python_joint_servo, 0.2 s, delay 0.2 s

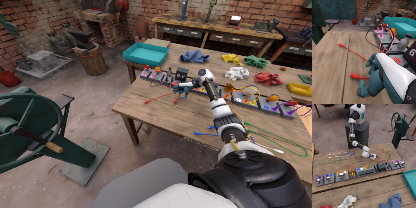R joints 31 44 74 83 -85 -18, 510 -400 841, -19 49 -85, 93 36 0, 28, tips 16 17 106, 16 77 107, 6 43 74, -10 40 66, -22 39 59. Torso joints 297. Base. Camera 100 -37 1390, 57 -27 -78, -39 -92 3
arm.servo_j([0.545, 0.776, 1.284, 1.444, -1.478, -0.320])
arm.gripper.move(0.028)
arm.move_thumb(0.016, 0.017, 0.106)
arm.move_index(0.016, 0.077, 0.107)
arm.move_middle(0.006, 0.043, 0.074)
arm.move_ring(-0.010, 0.040, 0.066)
arm.move_little(-0.022, 0.039, 0.059)
torso.move(0.297)
base.move(0.000, 0.000, 0.000)

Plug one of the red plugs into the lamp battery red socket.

arm.servo_j([0.574, 0.785, 1.264, 1.447, -1.500, -0.322])
arm.gripper.move(0.027)
arm.move_thumb(0.015, 0.017, 0.106)
